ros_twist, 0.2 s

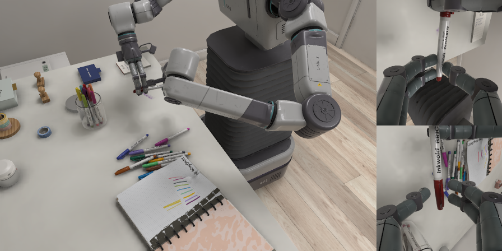R 588 143 882, 6 64 -77, 7 76 64, 24, tips 0 -21 145, 12 20 146, -12 20 146. L 502 157 881, -5 -64 -76, -7 -76 65, 4, tips 0 12 145, 12 -9 146, -12 -10 146. Camera 800 910 1530, -31 -62 -72, -89 45 0

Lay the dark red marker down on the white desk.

right_twist: {linear: {x: -0.001, y: -0.009, z: 0.012}, angular: {x: 0.00, y: 0.00, z: 0.00}}
right_gripper: {position: 0.017}
right_thumb: {thumb_x: 0.000, thumb_y: 0.030, thumb_z: -0.010}
right_index: {index_x: 0.000, index_y: -0.019, index_z: -0.004}
right_middle: {middle_x: 0.000, middle_y: -0.018, middle_z: -0.005}
left_twist: {linear: {x: 0.000, y: 0.000, z: 0.000}, angular: {x: 0.00, y: 0.00, z: 0.00}}
left_gripper: {position: 0.000}
left_thumb: {thumb_x: 0.000, thumb_y: 0.000, thumb_z: 0.000}
left_index: {index_x: 0.000, index_y: 0.000, index_z: 0.000}
left_middle: {middle_x: 0.000, middle_y: 0.000, middle_z: 0.000}
